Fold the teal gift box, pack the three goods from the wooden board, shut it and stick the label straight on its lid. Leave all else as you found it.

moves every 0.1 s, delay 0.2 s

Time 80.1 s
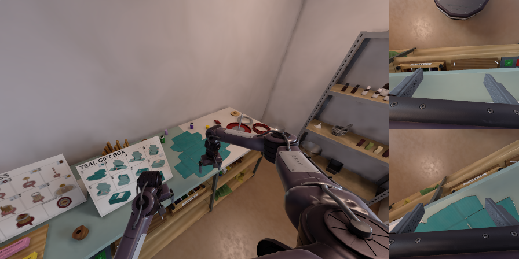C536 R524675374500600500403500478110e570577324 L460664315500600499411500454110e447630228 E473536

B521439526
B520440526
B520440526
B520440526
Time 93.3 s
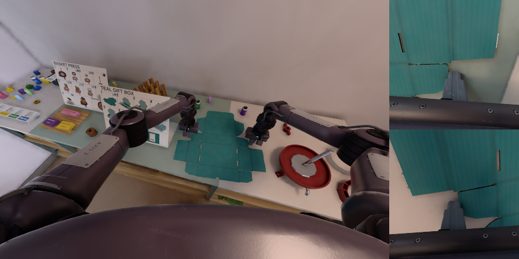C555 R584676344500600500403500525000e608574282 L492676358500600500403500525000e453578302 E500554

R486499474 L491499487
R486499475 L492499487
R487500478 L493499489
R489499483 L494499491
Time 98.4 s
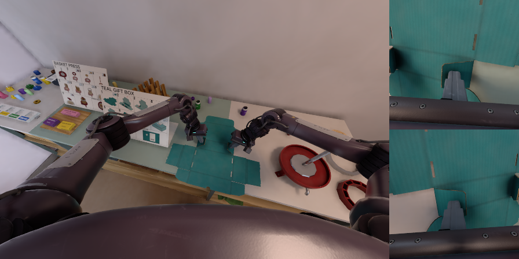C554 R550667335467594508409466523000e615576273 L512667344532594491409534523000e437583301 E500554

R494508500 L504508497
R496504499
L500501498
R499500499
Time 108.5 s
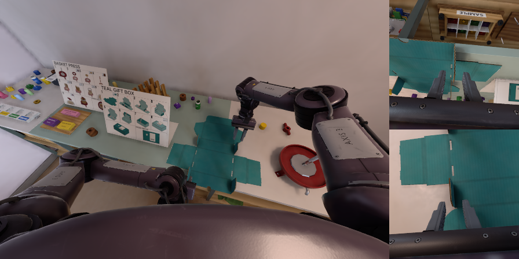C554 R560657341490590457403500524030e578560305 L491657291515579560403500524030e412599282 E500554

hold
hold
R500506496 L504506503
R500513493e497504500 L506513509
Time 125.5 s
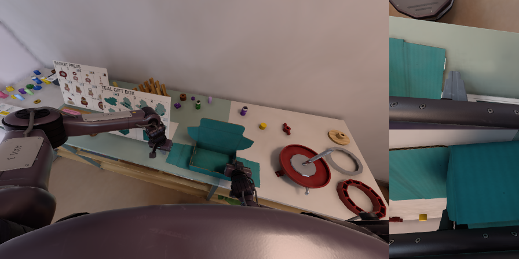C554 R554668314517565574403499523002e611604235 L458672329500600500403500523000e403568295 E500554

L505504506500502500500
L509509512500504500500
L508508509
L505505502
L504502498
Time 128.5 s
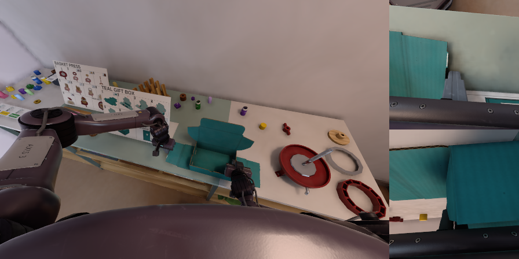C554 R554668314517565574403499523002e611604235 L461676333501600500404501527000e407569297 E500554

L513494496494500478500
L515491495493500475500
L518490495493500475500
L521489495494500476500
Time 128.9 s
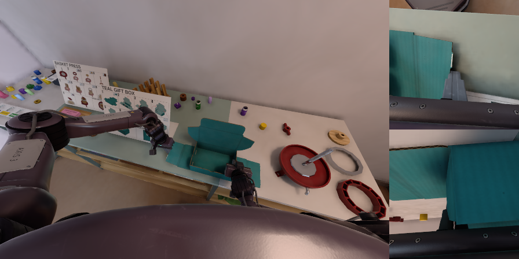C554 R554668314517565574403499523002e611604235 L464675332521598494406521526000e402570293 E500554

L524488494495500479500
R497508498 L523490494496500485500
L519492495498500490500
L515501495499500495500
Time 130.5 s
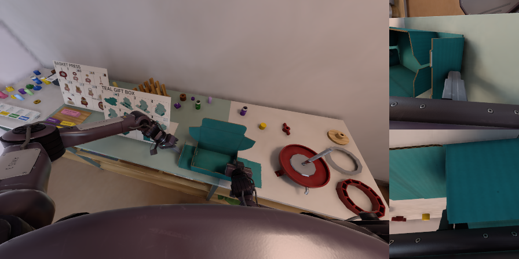C554 R555668314519565573403500525002e610605235 L482668328559579484424561521000e398575289 E500554

L503497498500500500540
L502499499500501499540
L502500499500501499532
L502500499500500500500
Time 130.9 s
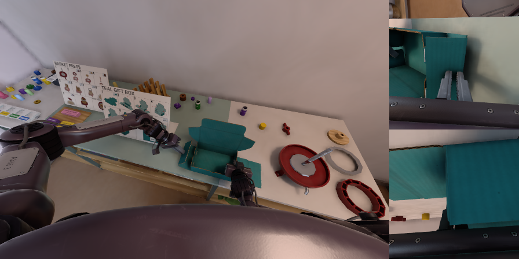C554 R555668314519565573403500525002e610604235 L484665327559579484424561521023e398575289 E500554

hold
hold
L502500499
L508496498
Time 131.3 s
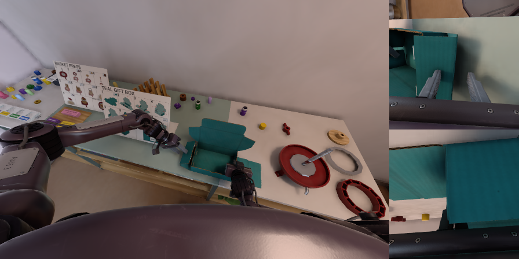C554 R555668314519566573403500525002e610604235 L485664327559579484424562521047e398575289 E500554

L516492496
L521491494
L523493493
L524496493
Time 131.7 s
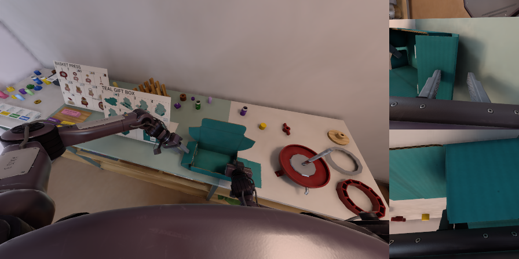C554 R555668314519566573403500525002e610604235 L488663326559579484424562521047e399575289 E500554

L523498493
L514500495
hold
hold
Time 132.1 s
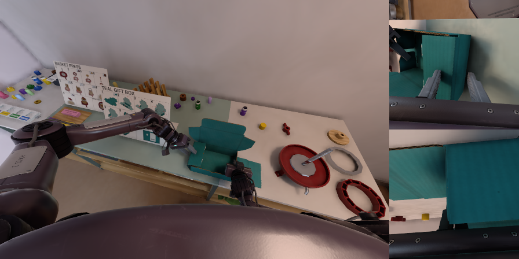C554 R555668314519565574403500525002e610605235 L498660323559579484424562521048e402576292 E500554

hold
L508503500506495501500e496501497
L516505501513490502497e494505494
L514507506518488505500e497507495
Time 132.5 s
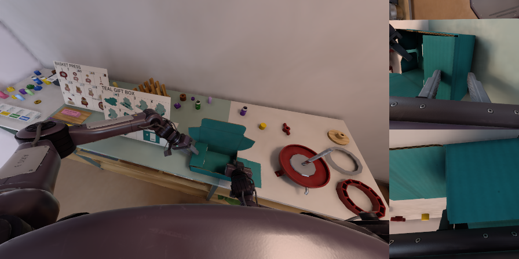C554 R555668314518565573403500524002e610604235 L499660323559579484424562521048e403577292 E500554

L509508512521489509493
L505510515522490512500
L506512516523491512492
L505515517522493513494
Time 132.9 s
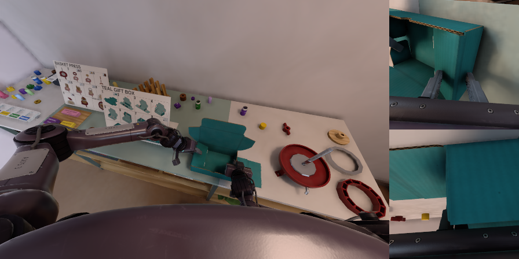C554 R555668314519565574403500525002e610605235 L504662326553584513416550523042e402579290 E500554

L506515515520495514496
L504514511516498516500e529509511
L501511506512499517489e530507511
L497507504509500517500
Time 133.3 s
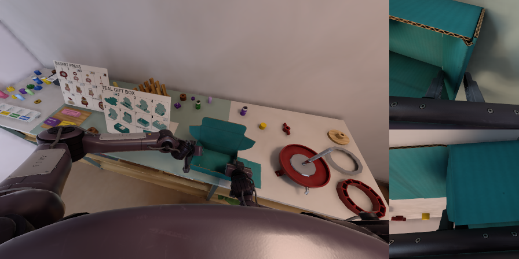C554 R555668315519565574403500525002e610605235 L505667332532583545406523524036e410583293 E500554

L496504502505501515472
L495502502502500509500
L499501501
L500501501500499500500
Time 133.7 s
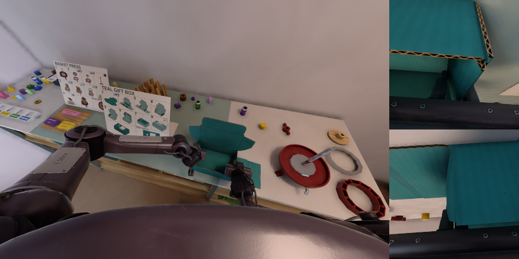C554 R555668314519565574403500525002e610605235 L503670334511582556403495526018e420587296 E500554

L500501501500499499500
L501502501500498498500
L501501501500498498500
hold
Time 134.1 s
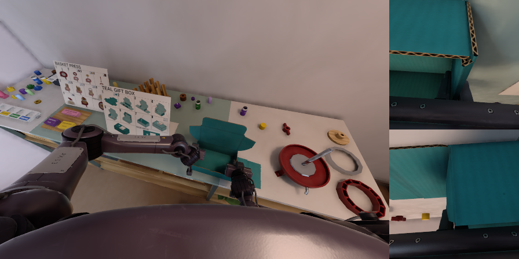C554 R555668314519565574403500525002e610605235 L503670334514582555404498528009e418586296 E500554

L501500501
hold
hold
hold
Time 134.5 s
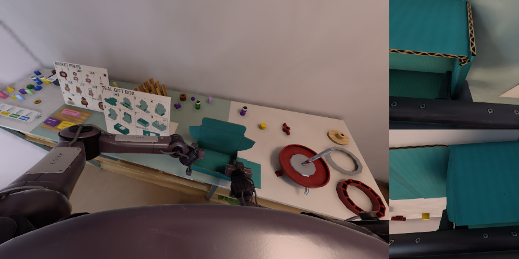C554 R555668314519565574403500525002e610605235 L503670334515582555404500528008e417585296 E500554

L501504501501498500507
L501507501
L501510501
L501512501e507502502
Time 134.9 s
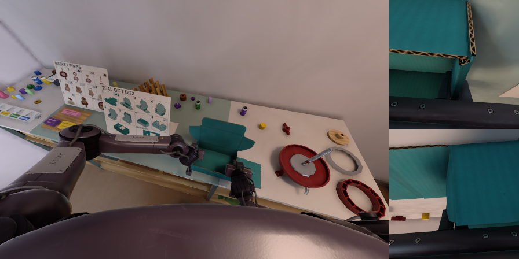C554 R555668314519565574403500525002e610605235 L503670334515582555404500528008e417585296 E500554

L501511500500498501507e508503502
L501512499
L501512499
L501513500
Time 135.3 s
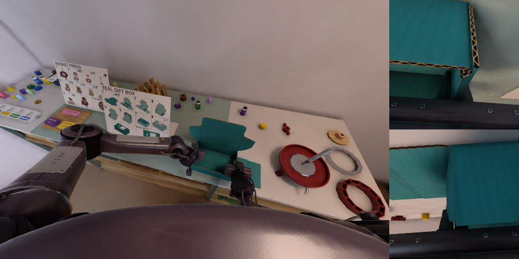C554 R555668315519565574403500525002e610605235 L503672335516582555404500527010e418585297 E500554

L501515500
L501515500
L501515500
hold
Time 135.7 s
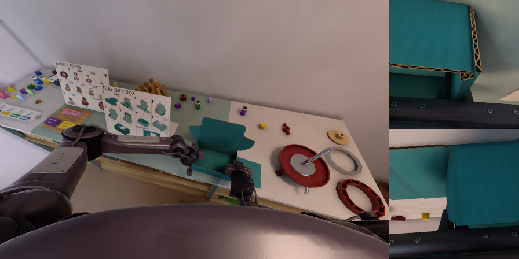C554 R555668315519565574403500525002e610605236 L503673335515583554404500526010e418586297 E500554

hold
L501516500
L501517500
hold
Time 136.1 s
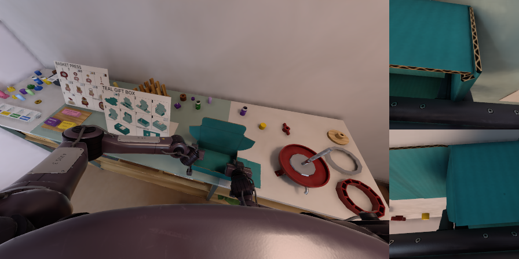C554 R555668315519565574403500525002e610605236 L503673335515583554403500526010e418586297 E500554

hold
L501518501
L501519501
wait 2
L501514501503501500490
L500508500503503500500
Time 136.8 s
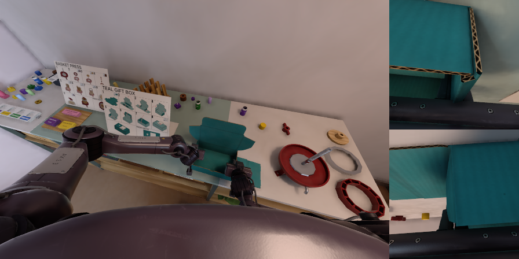C554 R555668315519565574403500525002e610605236 L503674335515583553403501526010e419587297 E500554

L499505501
L499502501
L498501501
L498501501
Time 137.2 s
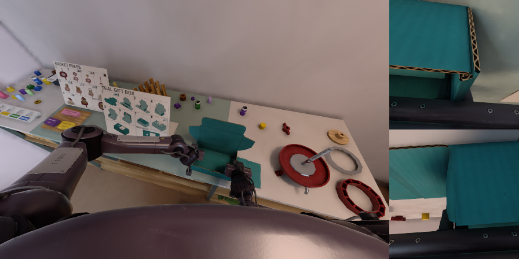C554 R554668315518565574403500524002e609605235 L502673334515584553404500527010e418586296 E500554

hold
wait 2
L498502502503501499508
L498503502
L498505502
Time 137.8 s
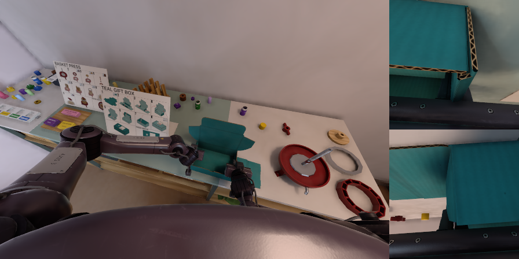C554 R554668314518565574403500524002e609605235 L502673334515583553404500528009e417586296 E500554

L498507502e502495504
L498509502
L498511502
L497513502
L497515502
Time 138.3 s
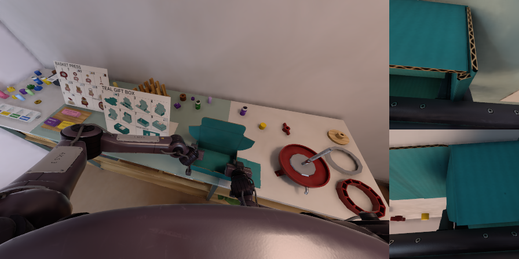C554 R554668315518565574403500524002e610605236 L502673334515583553404500528009e418585297 E500554

L497516501
L497517501503501500508
hold
hold
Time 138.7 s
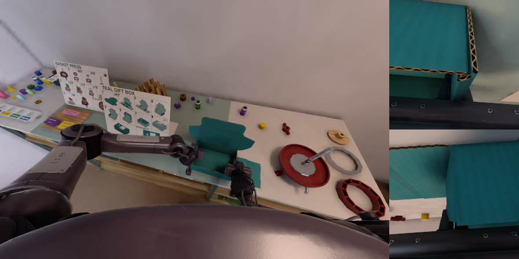C554 R555668315518565574403500524002e610605236 L502673335516583553404500528009e418585297 E500554

hold
hold
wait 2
R498503499499499500518 L498513501
R500499499500500500500 L499509501
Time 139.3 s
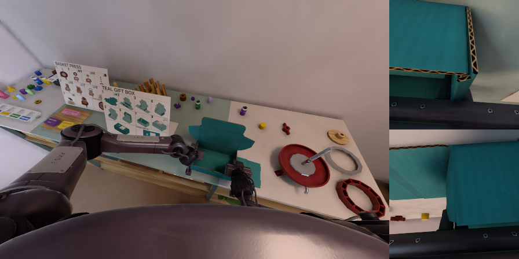C554 R555668315518565574403500524002e610605236 L502673335515583553404500528009e418585297 E500554

R500498499 L499506501
R500495499500500500500 L499504501
R500479497498502501500 L499503501
R501465494495503501485 L499503501
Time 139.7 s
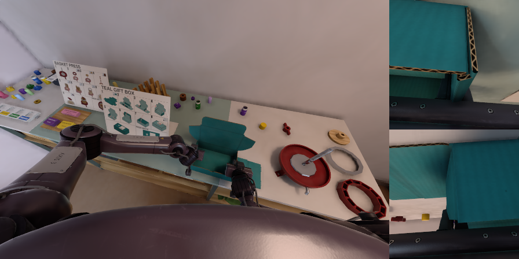C554 R555666314518566573403500525015e610604235 L503673333516583553404500528009e417585296 E500554

R510474493494502501500
R520489494494501502500
R525496495494501502500e530457491 L499504501502500500500
R525497494494501501500e528453487
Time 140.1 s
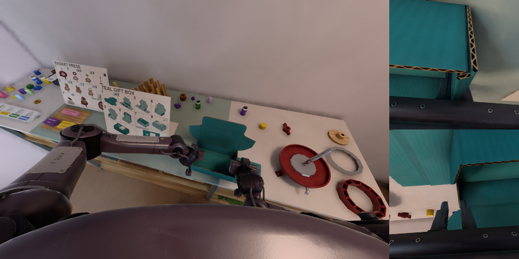C554 R558656312519571567404500528020e613601234 L503673333516583553404500528009e418585296 E500554

R523498494495500501500
R522499495495500502500
R521500494495499502500
R522500493494500502500
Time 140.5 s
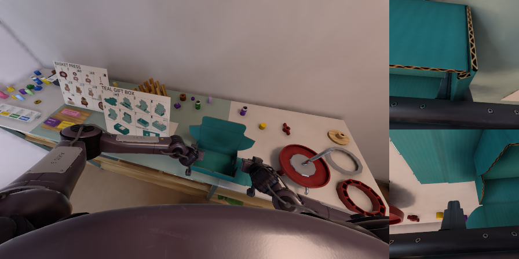C554 R571655310518578561404500529000e627575230 L503673334516583553404500528009e417585296 E500554

R519500495495500502500
R510500497497500501500
R502500498
hold
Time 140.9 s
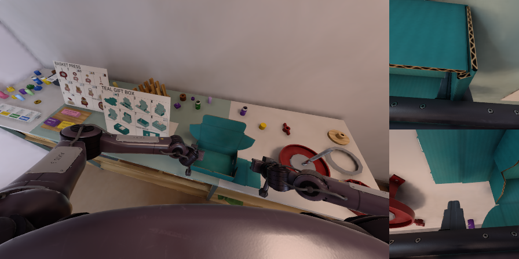C554 R578655308516581556404500528000e631560235 L503673333516583553404500528009e417585296 E500554

hold
hold
hold
R499501500
hold
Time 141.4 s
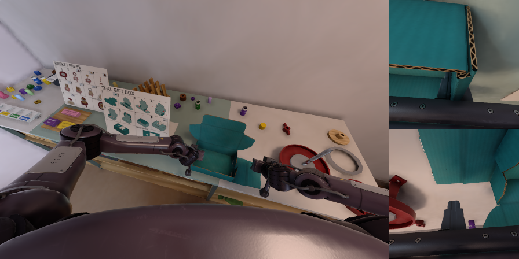C554 R578655308516582555404500528000e631559235 L503673333516583553404500528009e417585296 E500554

R499500500
hold
hold
L500501500
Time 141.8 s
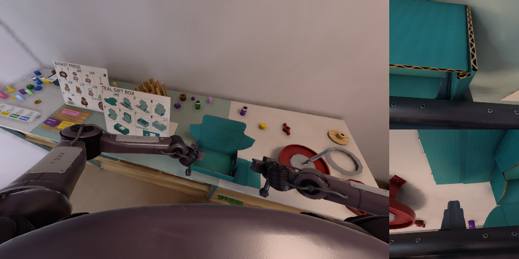C554 R578655308516582555404500528000e631559235 L503673333516583553404500528009e417585296 E500554

L501498500502501500510
L501497500502501500504
L500497500
L499497499
hold
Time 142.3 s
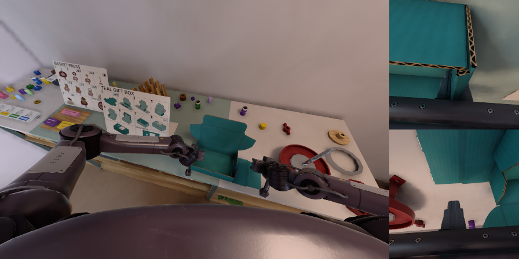C554 R578655308516582555404500528000e631559234 L503672333516583554404500529013e417584295 E500554

L499500499501500500497
L499500500501500500497
hold
hold
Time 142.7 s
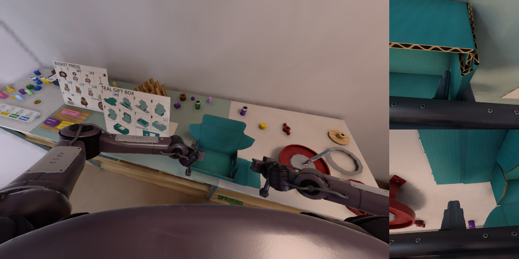C554 R578655308516582555404500528000e631559235 L503672333516582554404500529014e417584295 E500554

L499500499500500500497
hold
hold
hold
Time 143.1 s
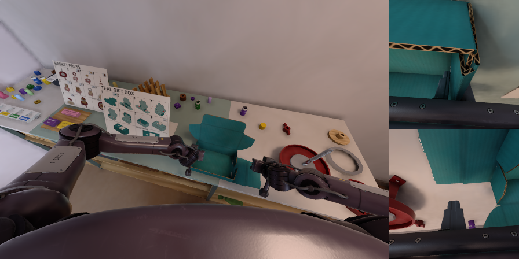C554 R578655308516582555404500528000e631559235 L503672333516582554404500529012e417584295 E500554

hold
L499500500500500500497
hold
hold
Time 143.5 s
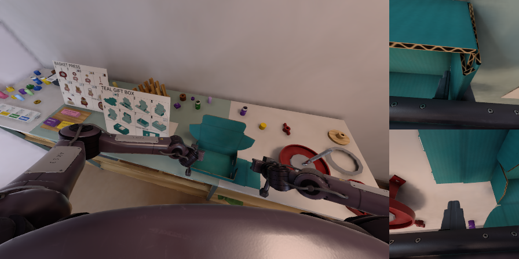C554 R578655308516582555404500528000e631559235 L503672333516582555404500529014e417584295 E500554

hold
L499500499501500500497
hold
L499500500500500500497
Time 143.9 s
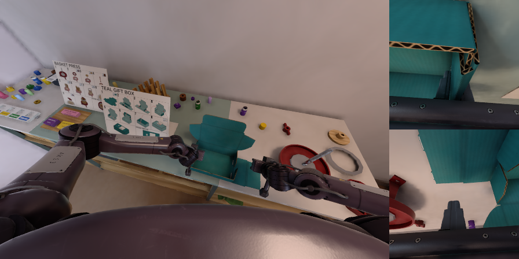C554 R578655308516582555404500528000e631559235 L503672333516582554404500529012e417584295 E500554

L499501500
L499502500
L499504499
L499507499
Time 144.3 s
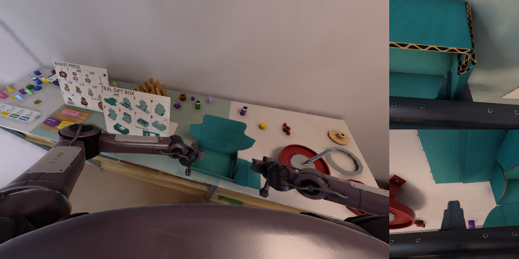C554 R578655308516582555404500528000e631559235 L503672333516582554404500529009e416584296 E500554

L499509499
L499512499
L498514499500500500500e505501502
L498515499e505501502
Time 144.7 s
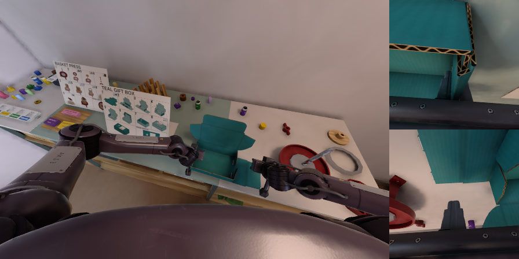C554 R578655308516582555404500528000e631560235 L503672334517582555404500529009e417585296 E500554

L498517499e505503501
L498517499
hold
hold
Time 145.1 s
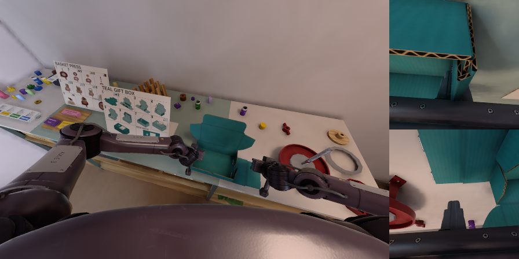C554 R578655308516582555404500528000e631560236 L503673335517582555404500529009e417584297 E500554

hold
hold
L499516499501501500500
L499517500
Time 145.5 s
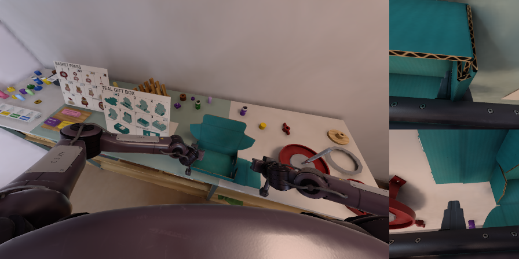C554 R578655309516582555404500528000e631560236 L503673335517582554404500529009e418584297 E500554

L499518500
L499519500
L499521500
L499522500
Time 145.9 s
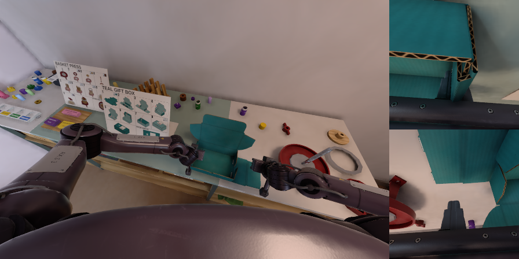C554 R578655309516582555404500528000e631560236 L503673335516582554404500529009e418585298 E500554

L499522500
L499522500
hold
L499522500
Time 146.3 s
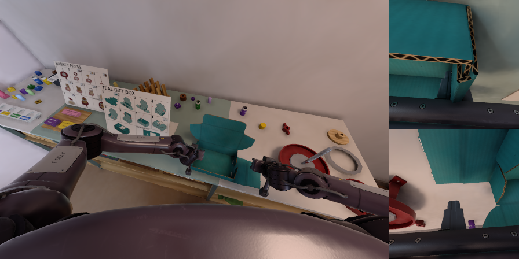C554 R578655309516582556404500528000e631560236 L503673335516583554404500529009e418585298 E500554

hold
hold
hold
hold
